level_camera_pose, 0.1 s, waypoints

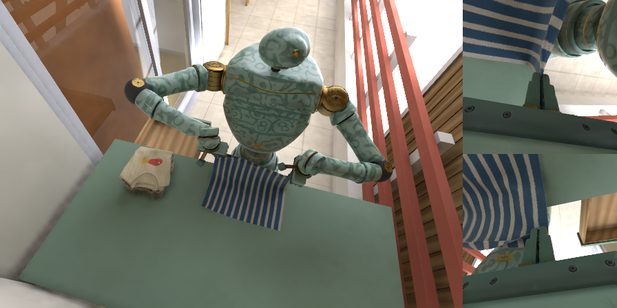R -17 866 601, 14 95 27, -96 7 27, 2. L 297 888 515, -8 96 27, 25 -24 94, 3. Base. Camera 1811, 4 82 57, 100 -5 0
R496717400514595527404507527002 L574722379492596527525476594003 B500500500

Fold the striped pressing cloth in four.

R494718398514595527404507528000 L574721377492597525525478594003
